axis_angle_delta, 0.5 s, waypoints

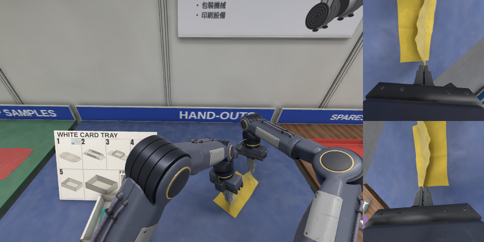R 530 -314 881, -32 -13 -94, 66 68 -32, 2. L 396 -182 883, -23 -23 -95, -66 -68 32, 1. Base. Camera 60 -2 1511, 80 0 -61, 0 -100 0

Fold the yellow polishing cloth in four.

right position: 1.3 1.3 -1.5; rotation: -0.87 0.50 -0.06 7.1; gripper: 0.0
left position: 1.4 1.5 -1.5; rotation: -0.72 0.69 -0.10 6.7; gripper: 0.0
base: 0.0 0.0 0.0
